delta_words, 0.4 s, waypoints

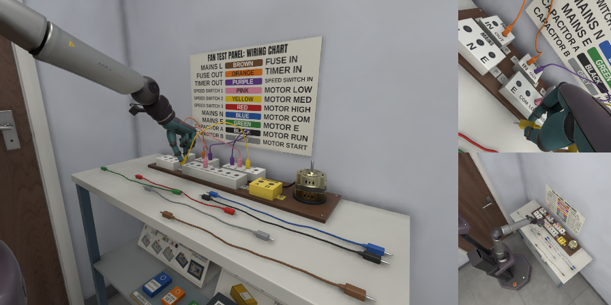R -151 202 724, 14 98 -12, 54 3 84, 1, tips 15 35 125, 16 57 126, 7 45 63, -10 42 56, -22 42 51. Base. Camera 302, 0 25 97, 100 0 0

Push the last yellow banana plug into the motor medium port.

R right 64 up 27 away 21 tipnear 15 cw 4 tipright 25 close 1t502515495i502486495m500499500r500499501l500500500 B500500500
